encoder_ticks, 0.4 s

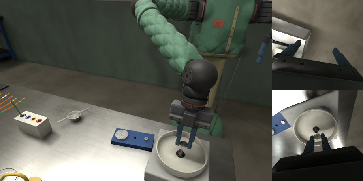R joints 100 27 -115 65 -85 65 -132, 1052 -223 121, 25 -5 -97, 17 98 0, 24. L joints 99 34 -87 101 99 -97 68, 772 67 298, 0 0 -100, 0 100 0, 110. Torso joints 674. Camera 1417 -276 524, -82 -21 -53, -25 97 -1
3188,2355,739,2791,1084,2786,550,24,3178,2431,1059,3192,3170,950,2817,110,674

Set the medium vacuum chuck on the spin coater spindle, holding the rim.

3183,2355,739,2788,1082,2782,548,18,3178,2431,1059,3192,3170,950,2817,110,674
